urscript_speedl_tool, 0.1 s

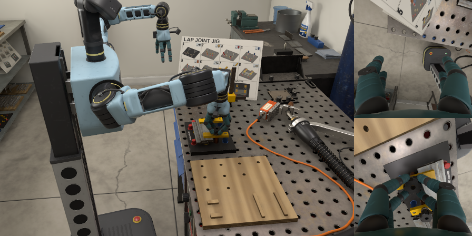R 150 694 1034, 0 100 0, -97 0 25, 13, tips 19 -14 130, 19 16 131, -19 15 130, -19 -15 130. L -75 570 1526, 0 100 0, 27 0 -96, 112, tips 19 66 131, 19 -66 131, -19 -66 131, -19 66 131. Base. Camera 777, -1 53 85, 100 1 0

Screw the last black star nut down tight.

speedl(in_tool([0.000, 0.000, 0.000, -0.01, -0.02, 2.17]), a=5) # right
rq_move(255) # right
set_thumb([0.000, 0.000, 0.000]) # right
set_index([0.000, 0.000, 0.000]) # right
set_middle([0.000, 0.000, 0.000]) # right
set_ring([0.000, 0.000, 0.000]) # right
speedl(in_tool([0.000, 0.000, 0.000, 0.00, 0.00, 0.00]), a=5) # left
rq_move(0) # left
set_thumb([0.000, 0.000, 0.000]) # left
set_index([0.000, 0.000, 0.000]) # left
set_middle([0.000, 0.000, 0.000]) # left
set_ring([0.000, 0.000, 0.000]) # left
set_base([0.000, 0.000, 0.00])
